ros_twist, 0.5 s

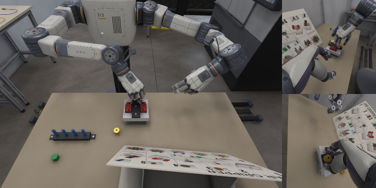R 537 142 94, 0 -1 -100, 64 77 -1, 30, tips 15 24 124, 24 69 125, 6 69 125, -10 40 62, -22 39 57. L 530 334 166, -41 -41 -82, -71 70 0, 47, tips 15 -16 124, 23 -78 125, 6 -78 125, -10 -40 66, -21 -39 60. Camera 980 152 607, -67 2 -74, 2 100 1

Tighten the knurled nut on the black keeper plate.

right_twist: {linear: {x: 0.001, y: 0.000, z: -0.001}, angular: {x: 0.00, y: 0.00, z: 1.58}}
right_gripper: {position: 0.024}
right_thumb: {thumb_x: 0.000, thumb_y: 0.012, thumb_z: 0.000}
right_index: {index_x: 0.000, index_y: -0.008, index_z: 0.000}
right_middle: {middle_x: 0.000, middle_y: -0.010, middle_z: 0.000}
right_ring: {ring_x: 0.000, ring_y: 0.002, ring_z: 0.010}
right_little: {little_x: 0.002, little_y: 0.000, little_z: 0.002}
left_twist: {linear: {x: 0.000, y: 0.000, z: 0.000}, angular: {x: 0.00, y: 0.00, z: 0.00}}
left_gripper: {position: 0.047}
left_thumb: {thumb_x: 0.000, thumb_y: 0.000, thumb_z: 0.000}
left_index: {index_x: 0.000, index_y: 0.000, index_z: 0.000}
left_middle: {middle_x: 0.000, middle_y: 0.000, middle_z: 0.000}
left_ring: {ring_x: 0.000, ring_y: 0.000, ring_z: 0.000}
left_little: {little_x: 0.000, little_y: 0.000, little_z: 0.000}
